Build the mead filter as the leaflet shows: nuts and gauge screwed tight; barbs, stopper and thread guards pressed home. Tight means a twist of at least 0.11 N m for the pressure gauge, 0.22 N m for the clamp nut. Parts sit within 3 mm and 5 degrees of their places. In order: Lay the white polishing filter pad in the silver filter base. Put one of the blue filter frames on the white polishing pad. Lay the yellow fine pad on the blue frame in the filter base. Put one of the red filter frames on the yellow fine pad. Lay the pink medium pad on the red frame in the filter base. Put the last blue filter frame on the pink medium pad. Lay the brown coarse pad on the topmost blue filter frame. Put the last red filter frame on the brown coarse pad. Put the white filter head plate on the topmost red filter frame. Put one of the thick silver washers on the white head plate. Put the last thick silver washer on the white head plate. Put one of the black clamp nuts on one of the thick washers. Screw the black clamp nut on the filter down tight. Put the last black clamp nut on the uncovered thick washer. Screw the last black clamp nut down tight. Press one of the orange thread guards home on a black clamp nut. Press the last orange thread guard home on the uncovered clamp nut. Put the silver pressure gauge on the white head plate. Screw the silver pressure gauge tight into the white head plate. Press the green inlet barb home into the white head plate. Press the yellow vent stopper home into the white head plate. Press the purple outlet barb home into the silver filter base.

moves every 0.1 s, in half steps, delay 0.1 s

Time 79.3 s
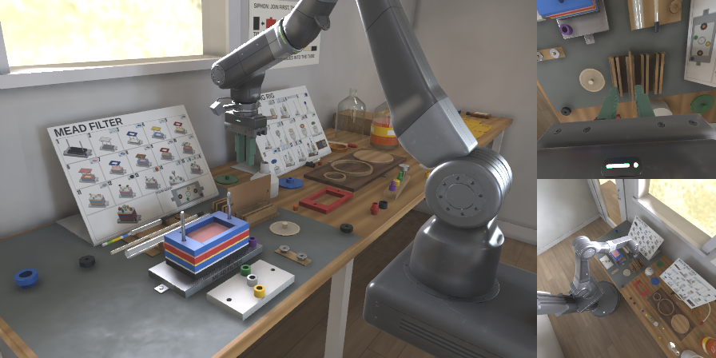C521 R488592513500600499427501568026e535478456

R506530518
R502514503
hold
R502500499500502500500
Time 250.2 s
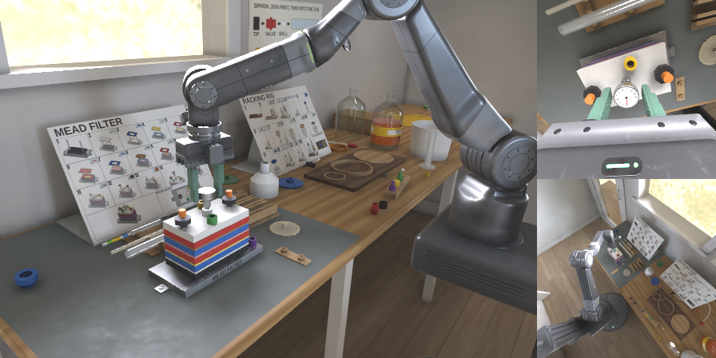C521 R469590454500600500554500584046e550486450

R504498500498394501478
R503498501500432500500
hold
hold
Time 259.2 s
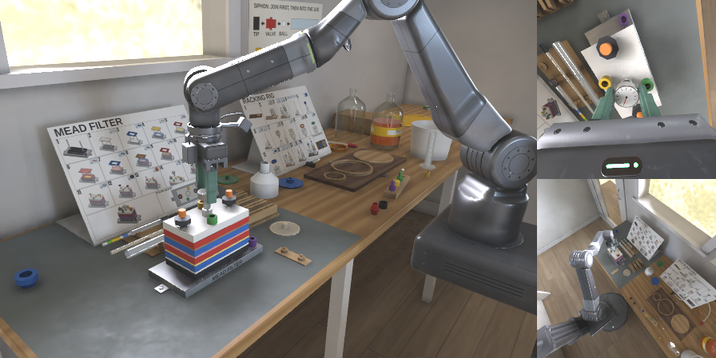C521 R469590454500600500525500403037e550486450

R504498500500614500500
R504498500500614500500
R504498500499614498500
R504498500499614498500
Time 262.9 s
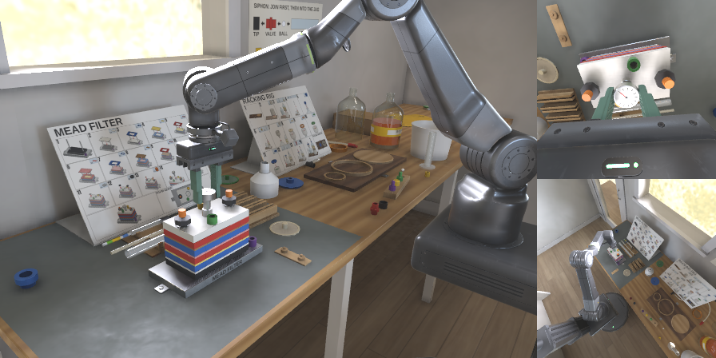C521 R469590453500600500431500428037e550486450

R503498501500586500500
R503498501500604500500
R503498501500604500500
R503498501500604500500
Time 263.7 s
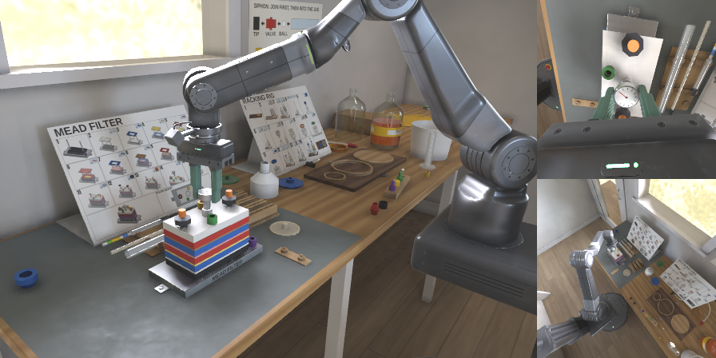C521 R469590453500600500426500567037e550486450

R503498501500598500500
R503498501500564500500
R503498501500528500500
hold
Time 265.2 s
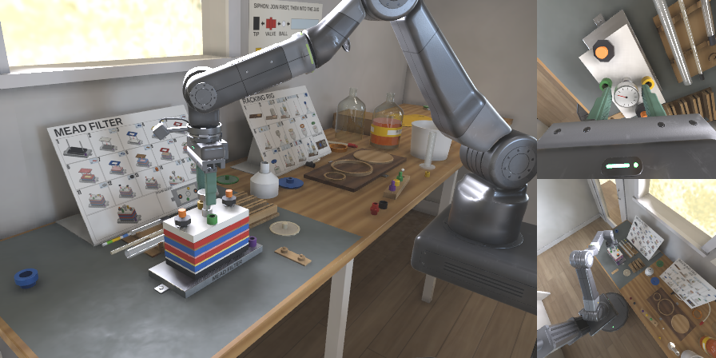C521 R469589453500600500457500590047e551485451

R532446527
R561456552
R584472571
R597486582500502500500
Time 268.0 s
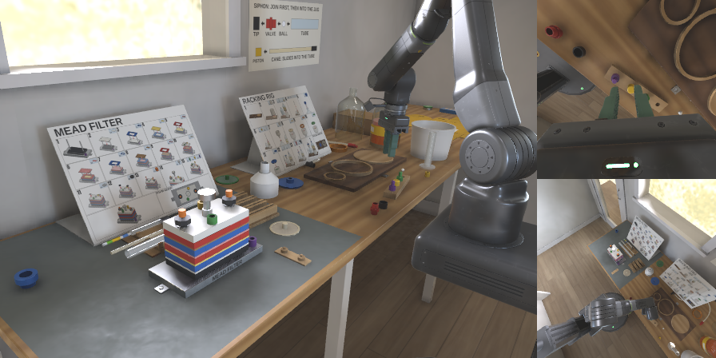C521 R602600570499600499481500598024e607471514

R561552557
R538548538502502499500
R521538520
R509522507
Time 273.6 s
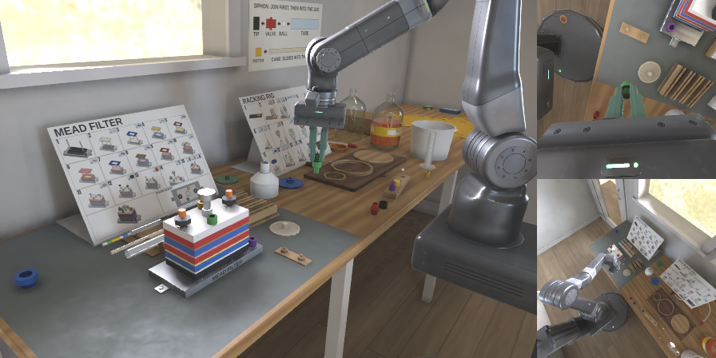C521 R525575477501600500401500517010e596460462

R395486427498464501500
R393488428498466501500
R392492431498472501500
R393494433500476500500
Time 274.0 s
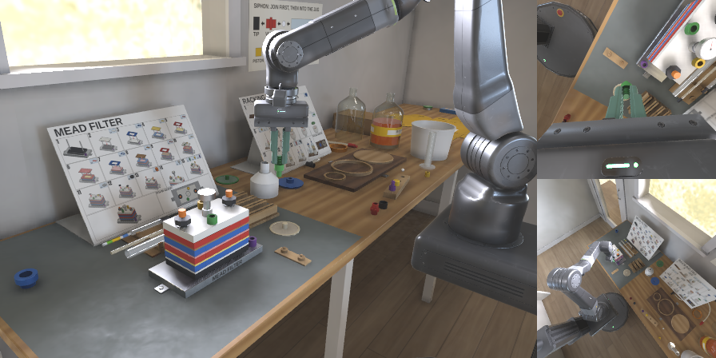C521 R502573462501600500400501493010e580466456

R394496434501480502500
R395500436499486503500
R407512444498492501500
R423524455498494501500
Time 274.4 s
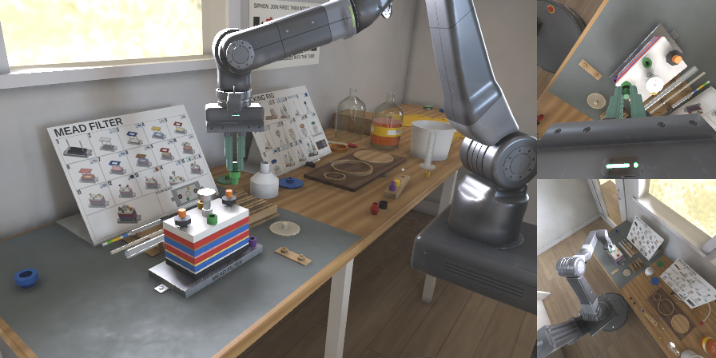C521 R480573448501600500402501482010e563476450

R452542470
R480556486
R496552498
R501536502
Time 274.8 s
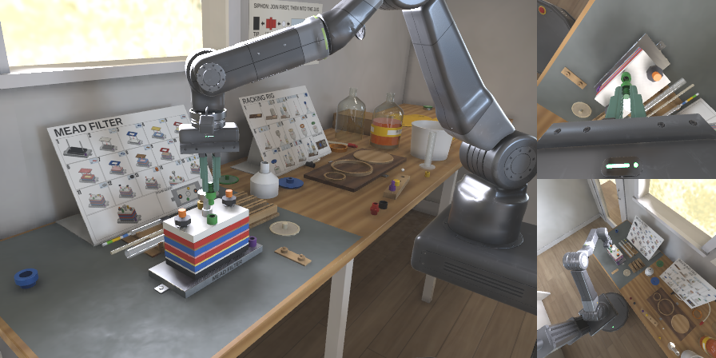C521 R472584444501600500402500480010e555483447

R504518502
hold
hold
hold
hold
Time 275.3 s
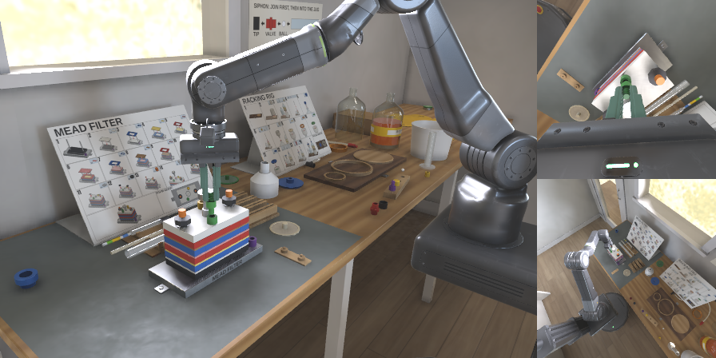C521 R473586444500600500402500480010e554483446

hold
hold
R505498501
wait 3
R503500501
R503502501
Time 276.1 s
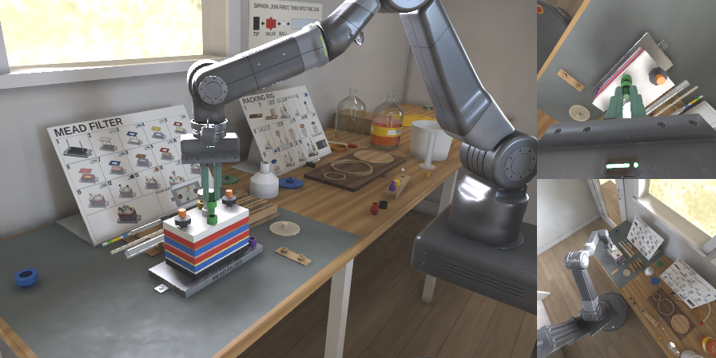C521 R473586445500600500402500480010e554483447

R503506501
R503508501
R503510501
R503510501
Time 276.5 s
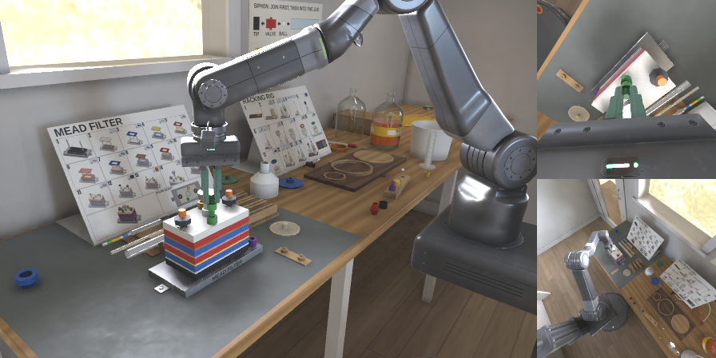C521 R473588445500600500402500480010e554484446

R503508501
R503504501
hold
hold
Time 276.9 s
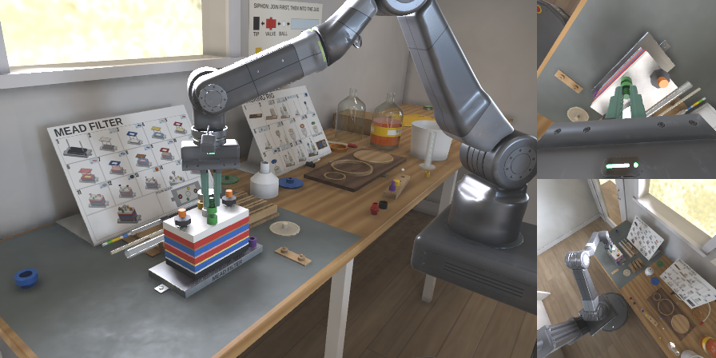C521 R473590445500600500402500480010e553484446

R503504501
R503510501
R502514499
R502510499
R503512501
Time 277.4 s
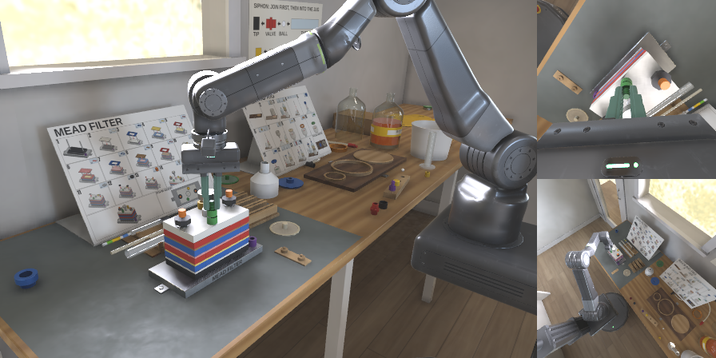C521 R473591445500600500402500480010e552485446

R503516501
R503520501
R503524501502500499500
hold
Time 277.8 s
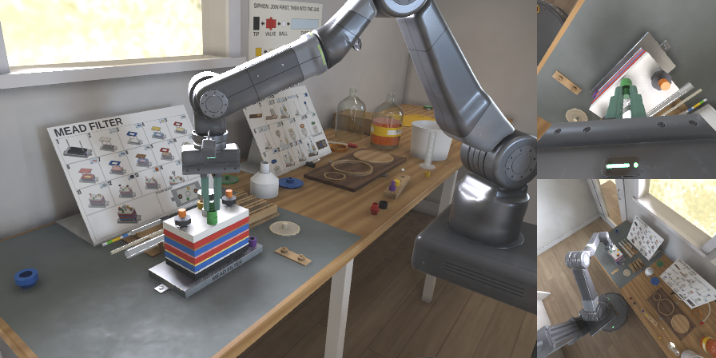C521 R473592445500600500402500480010e552485446

hold
R503508501
R503496501
R503492501
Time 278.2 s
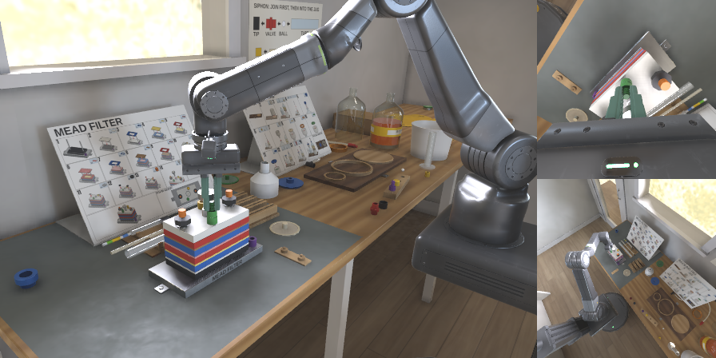C521 R473592445500600500402500480010e552485446

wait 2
R503494501
R502496499500500500511
R502498499
hold
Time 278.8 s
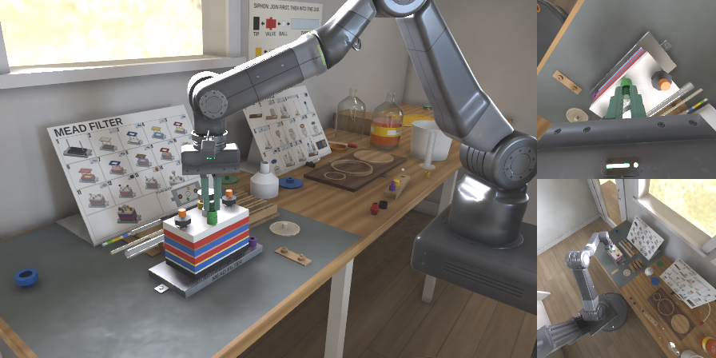C521 R473592445500600500402500480014e552485446

hold
hold
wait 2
R503484501
R503466501
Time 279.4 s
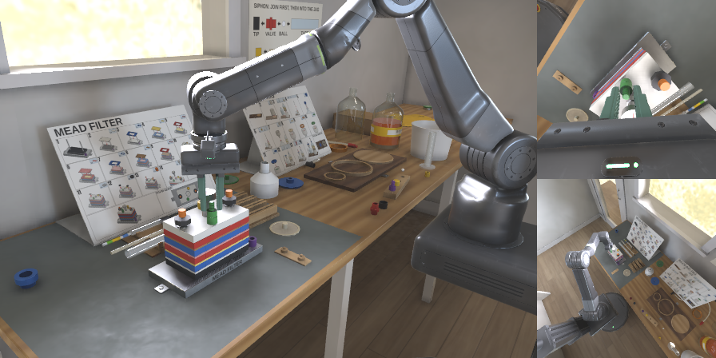C521 R473592445501600500402501480021e553485446

R503442501
R507430505
R525436523500502500500
R550456545500504500500
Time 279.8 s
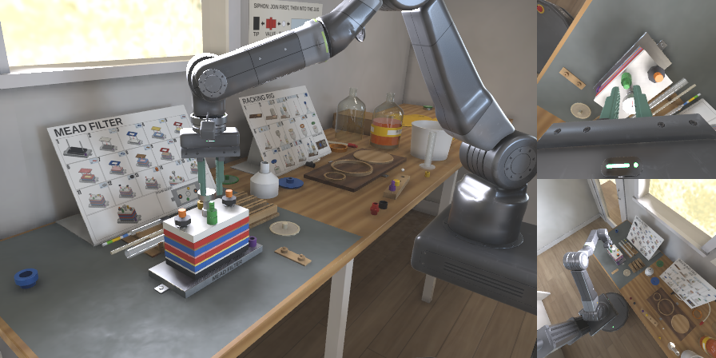C521 R475578446500600500402500481021e558480448

R574478568500508500500
R589494580500512500511
R596506588500518500500
R596510588500524500500
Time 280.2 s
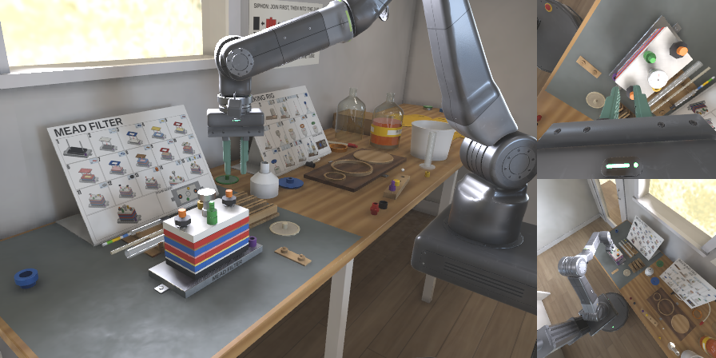C521 R489576460500600500401500487021e571470456

R596514588500532500500
R596516588500536500500
R597518587502540499500
R597518587502540499500
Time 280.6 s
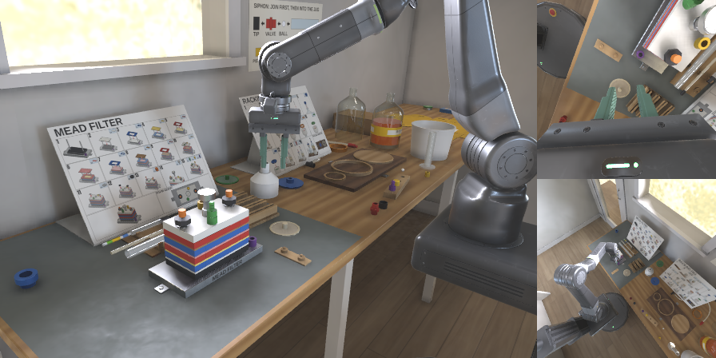C521 R509579479500600500401500511032e583464463

R596520588500542500500
R596522588500542500500
R596524588502542499500
R594524589502540499500
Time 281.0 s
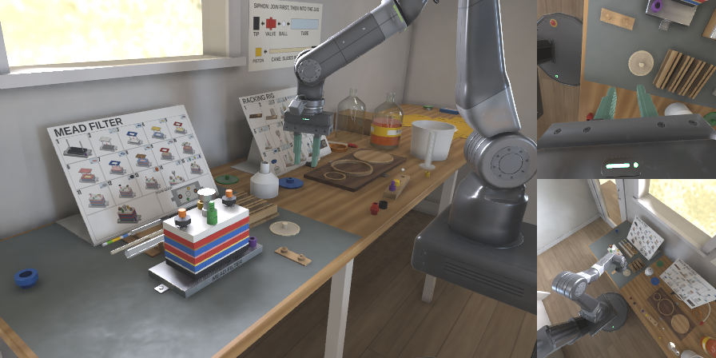C521 R530584497500600499409500541032e591461470

R594524589502540499500
R593526587502542499500
R593526587502542499500
R593528587502542499500
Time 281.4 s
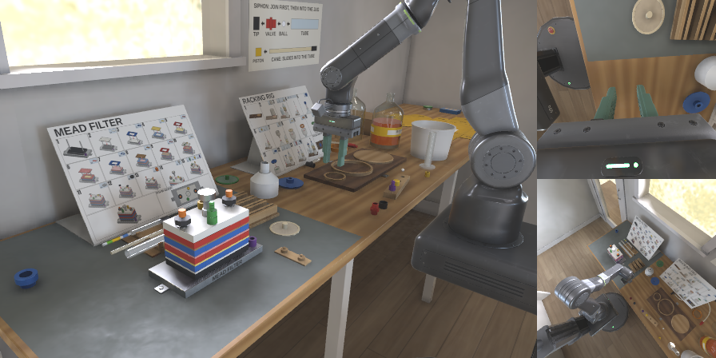C521 R550590516500600500425500567032e596461477

R594528589502542499500
R594530589502540499500
R593530587500540500500
R593532587502540499500
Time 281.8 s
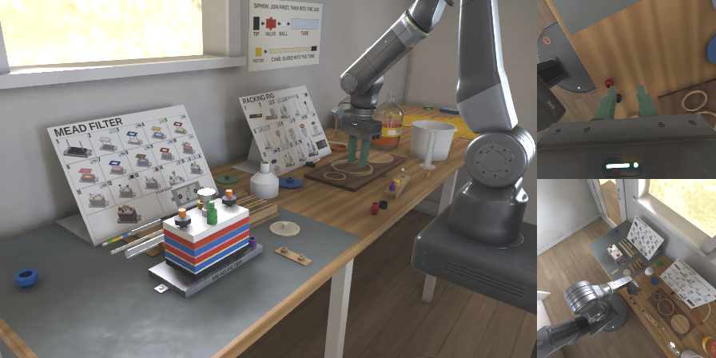C521 R569596534500600500449500586032e597463489

R591532588501536497500
R591532588501532497500
R591534588502526499500
R589536585502520499500
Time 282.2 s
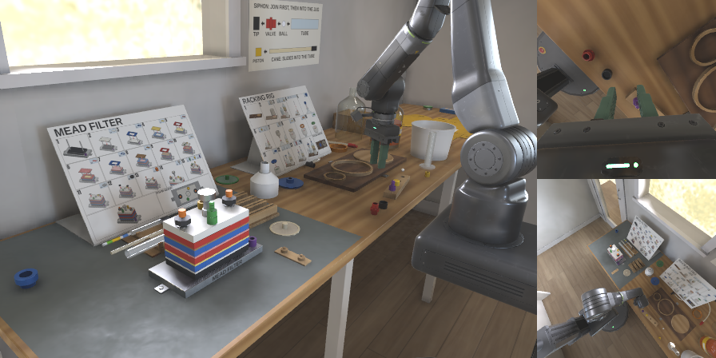C521 R589603552500600499473501596032e601467505

R580536576502512499500
R568534564502508499500
R551530547
R532524530
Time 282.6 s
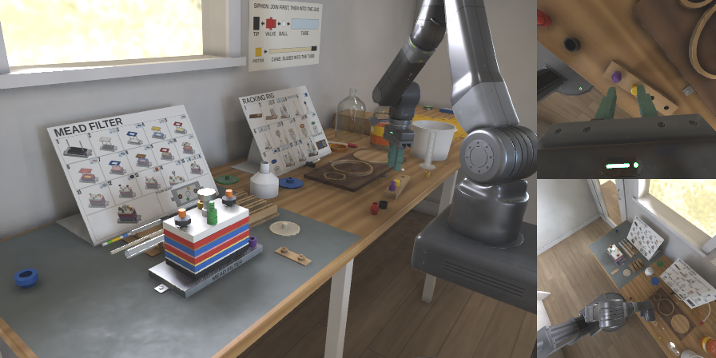C521 R605610567500600499482501598032e606474519

R514512515
hold
hold
hold
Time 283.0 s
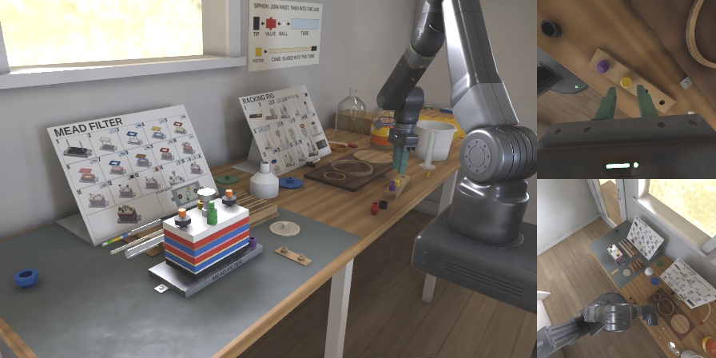C521 R608613570500600500482500598032e606475522

hold
hold
hold
R498500497
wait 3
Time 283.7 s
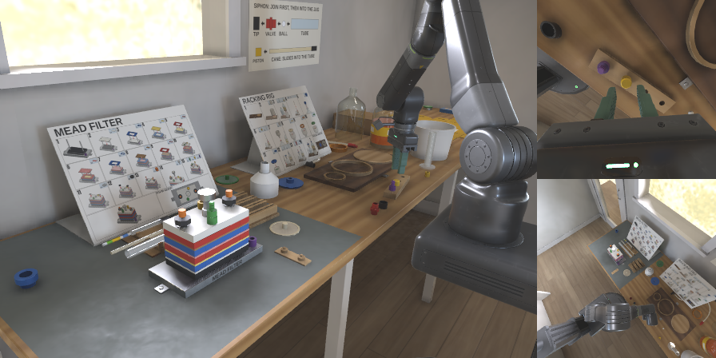C521 R608613570500600500482500598032e606475522

R500512496
R498526497
R498542497
R499546498
R501536497
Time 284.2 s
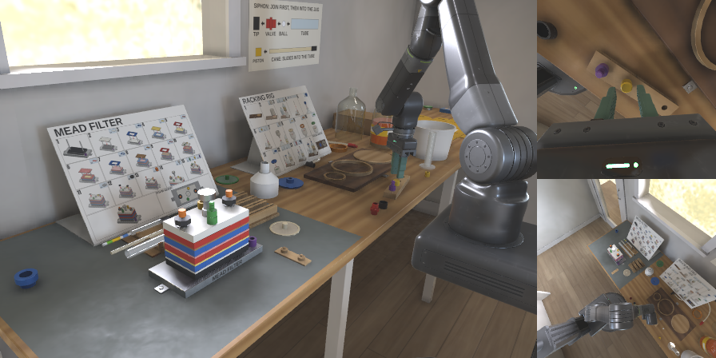C521 R607620570500600500482500598032e604480527

R501520497
R501508497
hold
hold
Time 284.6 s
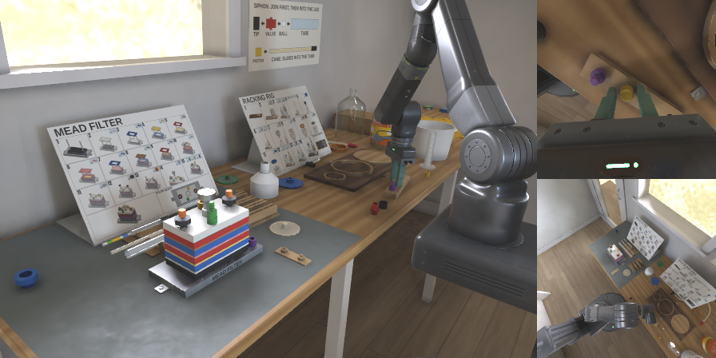C521 R607624570500600500481500598032e603482530

R501498497500500500476
hold
hold
hold
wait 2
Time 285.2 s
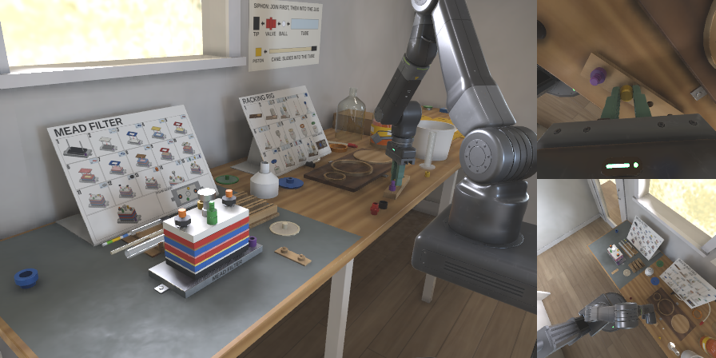C521 R607624570500600500482500598019e603482529

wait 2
R499486498
R498468497
R489446490
R476432479500498500500
R451428459500494500500
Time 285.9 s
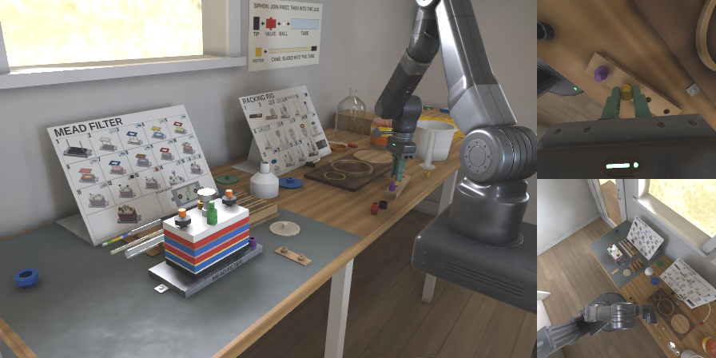C521 R606616569500600500481500598019e604475521

R427434443500490500500
R412442433500486500500
R407450429500482500500
R405458426498476501500
